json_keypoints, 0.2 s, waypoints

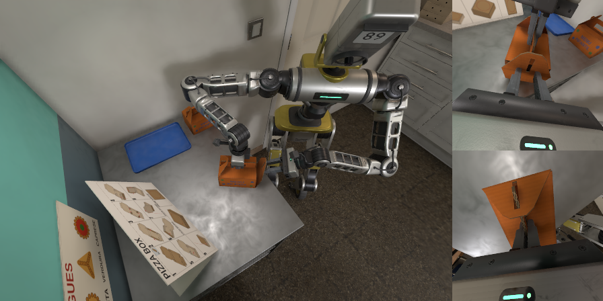R 297 -322 946, 0 0 -100, -100 -2 0, 4. L 296 -203 945, 2 -89 -47, -100 -2 0, 26. Base. Camera 723 -297 1696, -55 -9 -83, -11 99 -4
{"right": {"points": [297.5, -321.8, 1065.6, 309.3, -321.8, 945.6, 285.7, -322.3, 945.6]}, "left": {"points": [293.5, -96.5, 1000.8, 272.8, -203.2, 945.0, 318.7, -202.3, 945.1]}, "base": [0.0, 0.0, 0.000]}

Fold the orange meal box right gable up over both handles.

{"right": {"points": [297.3, -321.4, 1063.7, 309.8, -321.1, 943.6, 284.4, -321.8, 943.7]}, "left": {"points": [294.3, -99.9, 1000.5, 273.5, -207.3, 946.0, 319.4, -206.3, 945.8]}}
